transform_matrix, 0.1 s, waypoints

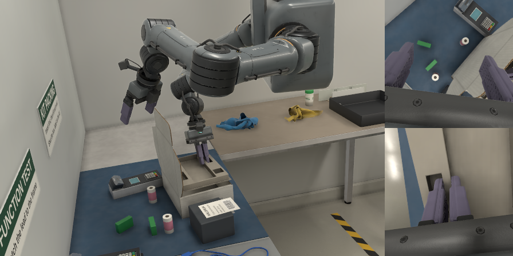R 318 -45 118, -11 32 -94, 95 31 0, 10. L 506 144 391, 39 -32 -86, -64 -76 0, 94. Base. Camera 311 1341 797, 3 -93 -37, -100 1 -10
right matrix: -0.294 0.950 -0.109 0.318 0.893 0.314 0.323 -0.045 0.341 -0.002 -0.940 0.118; gripper: 0.010
left matrix: 0.660 -0.645 0.386 0.506 -0.559 -0.764 -0.322 0.144 0.502 -0.003 -0.865 0.391; gripper: 0.094
base: 0.000 0.000 0.000

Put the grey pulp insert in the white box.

right matrix: -0.284 0.953 -0.103 0.320 0.896 0.302 0.326 -0.045 0.341 0.000 -0.940 0.114; gripper: 0.009
left matrix: 0.664 -0.640 0.386 0.506 -0.553 -0.768 -0.322 0.144 0.503 0.000 -0.865 0.392
